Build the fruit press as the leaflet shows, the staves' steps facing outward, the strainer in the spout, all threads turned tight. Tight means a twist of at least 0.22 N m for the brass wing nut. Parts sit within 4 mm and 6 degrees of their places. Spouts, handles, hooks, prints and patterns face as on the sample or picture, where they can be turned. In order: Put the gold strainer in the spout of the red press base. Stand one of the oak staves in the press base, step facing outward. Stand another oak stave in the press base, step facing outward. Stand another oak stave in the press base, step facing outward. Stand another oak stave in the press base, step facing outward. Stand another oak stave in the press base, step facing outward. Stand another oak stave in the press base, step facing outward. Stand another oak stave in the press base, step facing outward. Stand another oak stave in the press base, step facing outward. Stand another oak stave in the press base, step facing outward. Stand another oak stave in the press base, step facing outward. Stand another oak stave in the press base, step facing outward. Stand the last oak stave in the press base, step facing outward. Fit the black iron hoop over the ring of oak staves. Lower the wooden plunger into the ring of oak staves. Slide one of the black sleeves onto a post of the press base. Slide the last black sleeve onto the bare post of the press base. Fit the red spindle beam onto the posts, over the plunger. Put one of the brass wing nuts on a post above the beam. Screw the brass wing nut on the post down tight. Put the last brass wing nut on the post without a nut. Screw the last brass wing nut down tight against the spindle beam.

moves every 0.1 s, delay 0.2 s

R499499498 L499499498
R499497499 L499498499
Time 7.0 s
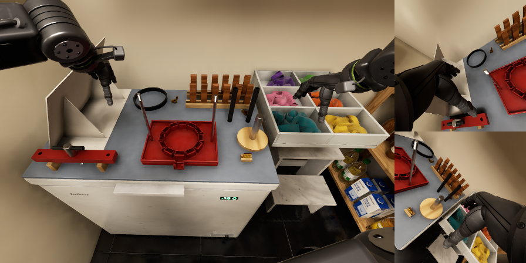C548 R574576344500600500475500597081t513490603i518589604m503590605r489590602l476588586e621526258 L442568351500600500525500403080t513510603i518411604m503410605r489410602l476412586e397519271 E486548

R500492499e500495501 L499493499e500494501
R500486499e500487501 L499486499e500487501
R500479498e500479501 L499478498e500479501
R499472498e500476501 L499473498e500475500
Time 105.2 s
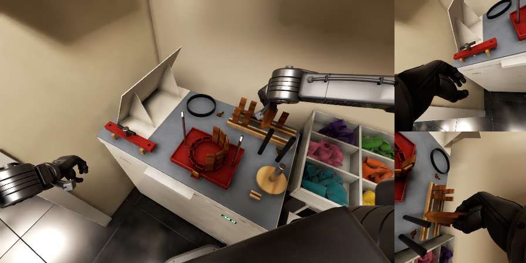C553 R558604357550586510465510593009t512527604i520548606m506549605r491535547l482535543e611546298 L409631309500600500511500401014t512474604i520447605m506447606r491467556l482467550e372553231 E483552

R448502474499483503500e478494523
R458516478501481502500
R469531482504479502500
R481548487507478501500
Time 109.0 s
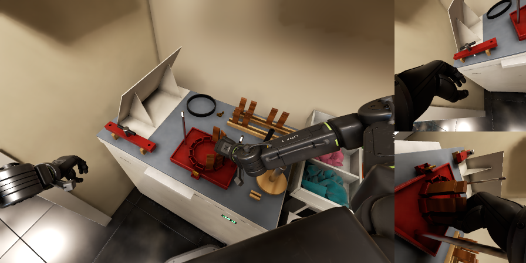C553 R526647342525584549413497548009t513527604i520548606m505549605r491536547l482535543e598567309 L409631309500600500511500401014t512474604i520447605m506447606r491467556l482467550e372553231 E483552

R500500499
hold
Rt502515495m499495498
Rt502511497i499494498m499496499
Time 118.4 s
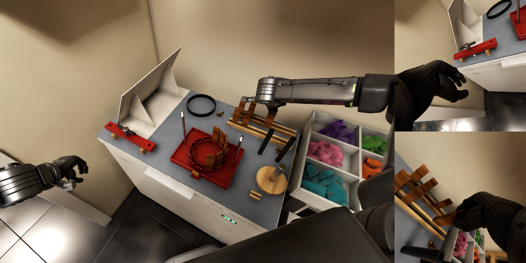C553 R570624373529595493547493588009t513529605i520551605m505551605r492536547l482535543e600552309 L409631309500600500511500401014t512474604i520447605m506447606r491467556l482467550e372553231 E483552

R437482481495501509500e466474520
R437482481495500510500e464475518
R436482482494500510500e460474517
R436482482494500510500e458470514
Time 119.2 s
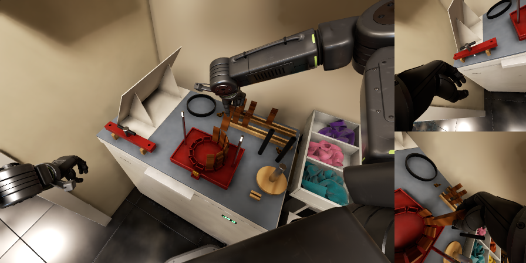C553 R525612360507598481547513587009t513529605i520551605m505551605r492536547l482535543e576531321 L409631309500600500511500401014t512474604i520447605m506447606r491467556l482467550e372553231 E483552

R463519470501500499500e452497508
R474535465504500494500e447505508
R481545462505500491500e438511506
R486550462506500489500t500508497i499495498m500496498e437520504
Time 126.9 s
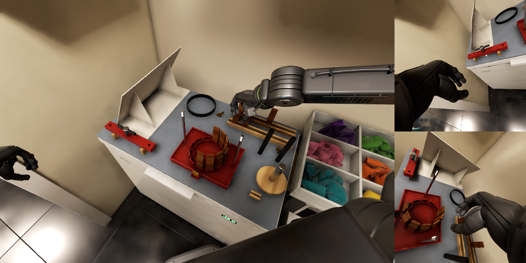C552 R533604347500600499455500589026t513520605i519559605m505559605r492534556l482532550e611539297 L393603299500600500512500401014t512474604i520447605m506447606r491467556l482467550e373551204 E483552

B500502478
B500502470
B500503463
B500503457
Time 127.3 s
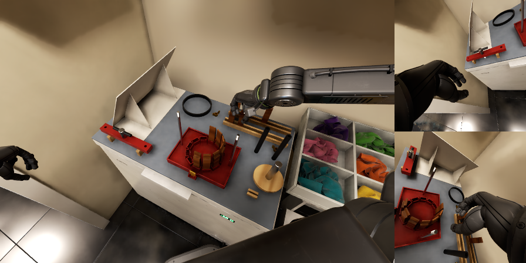C552 R533604347500600499455500589026t513520605i519559605m505559605r492534556l482532550e610539297 L393603299500600500512500401014t512474604i520447605m506447606r491467556l482467550e373551204 E483552

L501499499 B501504450
B501504444
B501504439
B500504434
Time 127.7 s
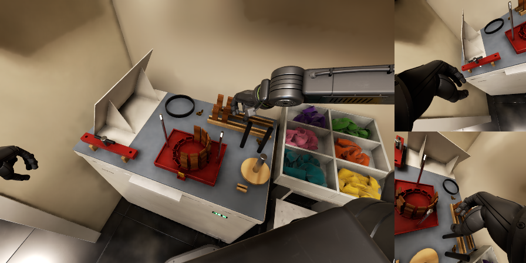C552 R533604347500600499455500589026t513520605i519559605m505559605r492534556l482532550e611539297 L393603300500600500512500401014t512474604i520447605m506447606r491467556l482467550e373551205 E483552

B500505429
B501506425
B501506422
B501505419
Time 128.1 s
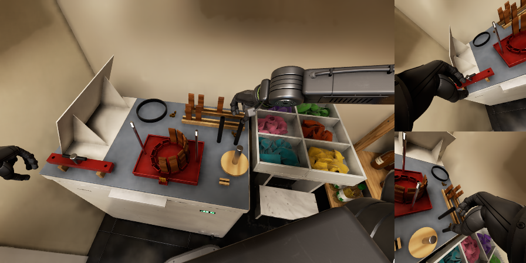C553 R533604347500600499455501589026t513520605i519559605m505559605r492534556l482532550e611539296 L393603299500600500512500401014t512474604i520447605m506447606r491467556l482467550e373551204 E483552

B501505418
B501506417
B500506416
B501506416
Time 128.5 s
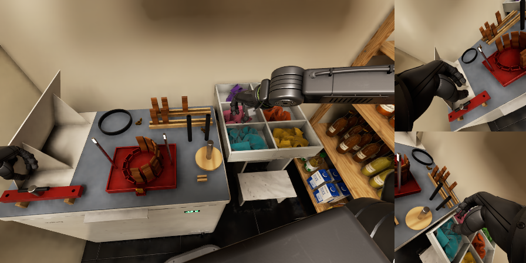C552 R533604347500600499455500589026t513520605i519559605m505559605r492534556l482532550e611539297 L393603300500600500512500401014t512474604i520447605m506447606r491467556l482467550e373551205 E483552

B501506417
B501506419
B500506422
B501505425
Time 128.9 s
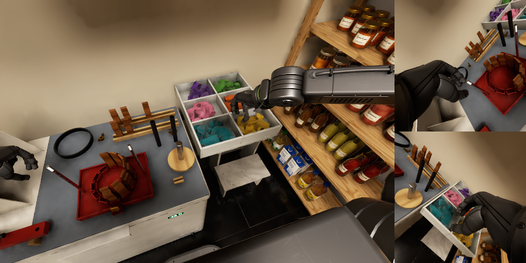C552 R533604347500600499455500589026t513520605i519559605m505559605r492534556l482532550e610539297 L393603300500600500512500401014t512474604i520447605m506447606r491467556l482467550e373551205 E483552

B501505428
B501505432
B500504437
B500504443
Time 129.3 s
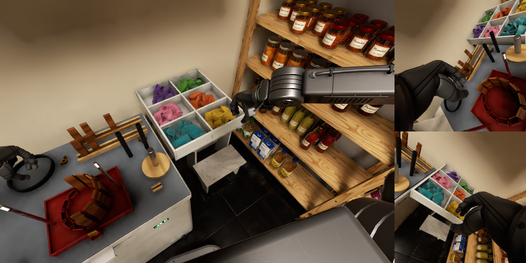C552 R533604347500600499455500589026t513520605i519559605m505559605r492534556l482532550e611539297 L393603300500600500512500401014t512474604i520447605m506447606r491467556l482467550e373551205 E483552

B500504449
B500503455
B501502462
B501502469
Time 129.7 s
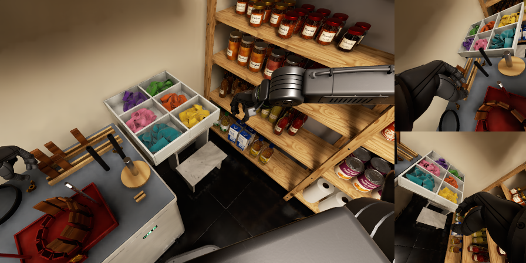C552 R533604347500600499455500589026t513520605i519559605m505559605r492534556l482532550e610539297 L393603299500600500512500401014t512474604i520447605m506447606r491467556l482467550e373551204 E483552

B500502476
B500502484
B500501492
hold
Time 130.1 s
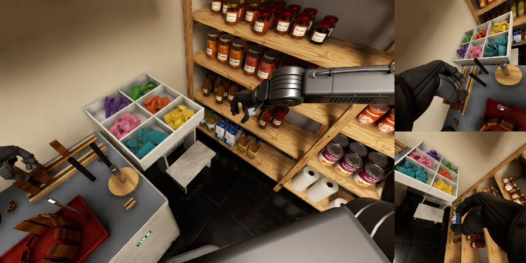C553 R533604347500600499455501589026t513520605i519559605m505559605r492534556l482532550e610539297 L393603299500600500512500401014t512474604i520447605m506447606r491467556l482467550e373551204 E483552

hold
hold
hold
E509500
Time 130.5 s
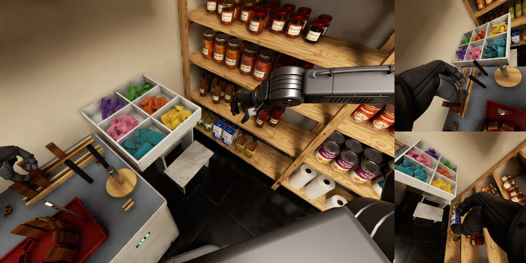C552 R533604347500600499455500589026t513520605i519559605m505559605r492534556l482532550e611539297 L393603300500600500512500401014t512474604i520447605m506447606r491467556l482467550e373551205 E483552

E533500
E565500
E594500
E607500
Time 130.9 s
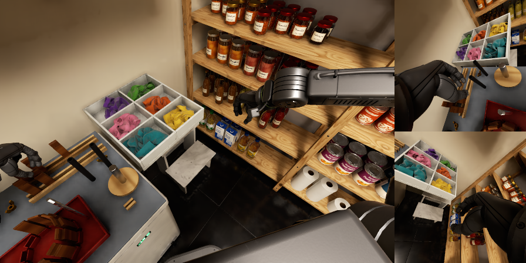C552 R538604346500600499459501591026t513520605i519559605m505559605r492534556l482532550e613539292 L396603304500600500508500400014t512474604i520447605m506447606r491467556l482467550e372551210 E486552

E599500
E571500
hold
hold
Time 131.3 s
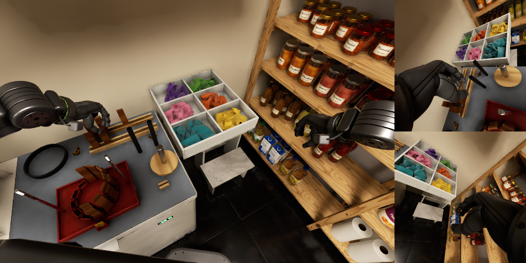C552 R580604321499600500499500600026t513520605i519559605m505559605r492534556l482532550e627539242 L433603339500600500467500406014t512474604i520447605m506447606r491467556l482467550e374551263 E509552

hold
hold
hold
hold
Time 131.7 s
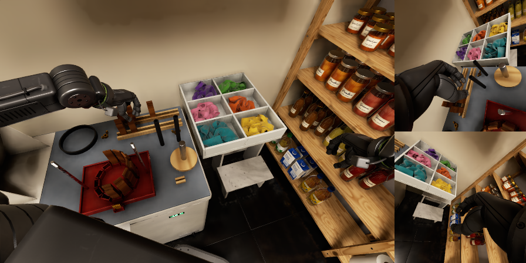C552 R591604310499600500512500599026t513520605i519559605m505559605r492534556l482532550e628539225 L448603347500600500455500411014t512474604i520447605m506447606r491467556l482467550e379551279 E517552

L499500499i499499500m500499500
L496502503500498500500t500506500i499494500m500493500
L491506508501494501500i500494500
L484513517502489501500
L477519526502485502500
L472526533502481503500
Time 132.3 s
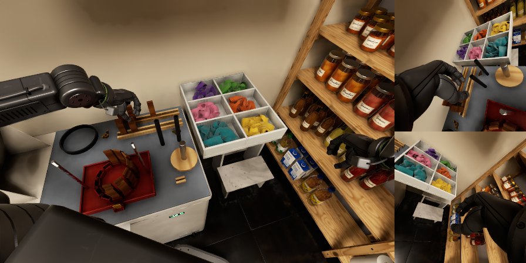C552 R591604310499600500512500599026t513520605i519559605m505559605r492534556l482532550e628539224 L447604349500600500457500410023t512478604i520443605m506442606r491467556l482467550e379551280 E517552

L470531538502478504500
L471536540502476505500
L473538542501475505500
L475540541501475505500
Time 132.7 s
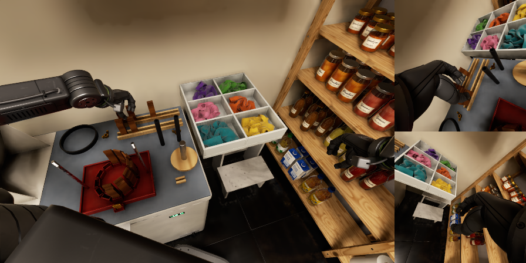C552 R591604310499600500512500599026t513520605i519559605m505559605r492534556l482532550e628539225 L438613360497600502477501403027t512480604i520441605m506441606r491467556l482467550e381551285 E517552

L476542540500476506500e530503542
L480544535500478505500e535506543
L484546530500481505500e537512540
L490546521500485503500
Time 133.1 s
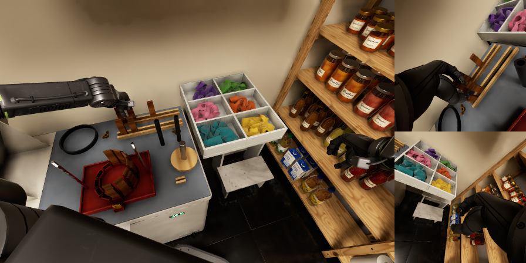C553 R591604309500600500512500599026t513520605i519559605m505559605r492534556l482532550e628539224 L428627374491600499507500400027t512480604i520441605m506441606r491467556l482467550e389551298 E517552

L495545513500490502500
L499538505500494501500
L500530501
L500520499
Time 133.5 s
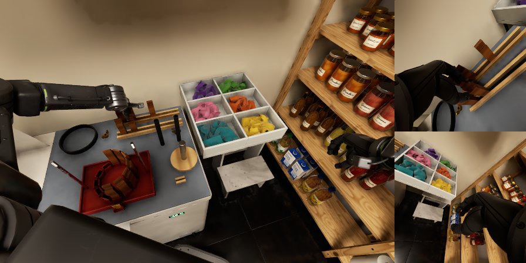C553 R591603309499600500512501599026t513520605i519559605m505559605r492534556l482532550e627539224 L424643383487599496526500404027t512480604i520441605m506441606r491467556l482467550e401556310 E517552

L500512499
hold
hold
hold
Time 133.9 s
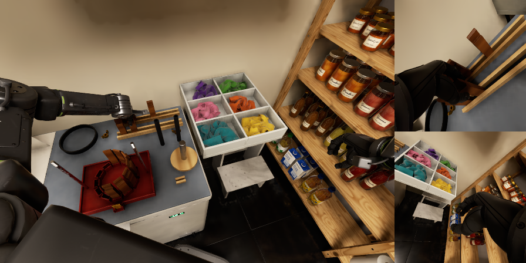C553 R591603309499600500512500599026t513520605i519559605m505559605r492534556l482532550e627539224 L424652384487599496529500404027t512480604i520441605m506441606r491467556l482467550e405561313 E517552

Lt500497500i500503500m500504500
Lt500495500i500505500m500506500
Li500505500m500506500
Lt500496500i500505500m500506500
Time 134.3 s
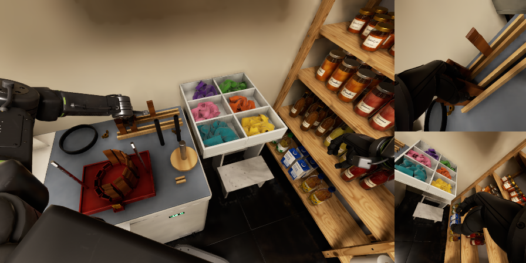C553 R591603309499600500512500599026t513520605i519559605m505559605r492534556l482532550e627539224 L424653384487599496529500404023t512479604i520443605m506443606r491467556l482467550e405561313 E517552

Lt500497500i500505500m500506500
Lt500496500i500505500m500506500
Lt500498500i500506500
Lt500499500i500501500m499502499
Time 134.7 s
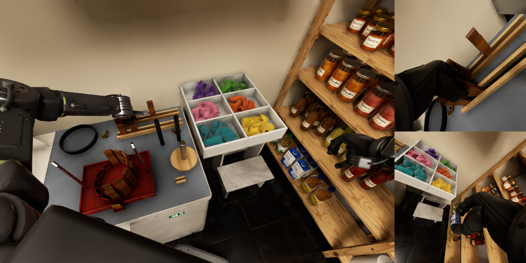C553 R591603309499600500512500599026t513520605i519559605m505559605r492534556l482532550e627539224 L424652384487599496529500404012t513474604i520449606m506450606r491467556l482467550e405561313 E517552

Lt501493498i499502499m499504498r500500499
Lt501487496i499504498m499505497r500500497l500500498
Lt502485495i499506498m500507497
Ll501500498
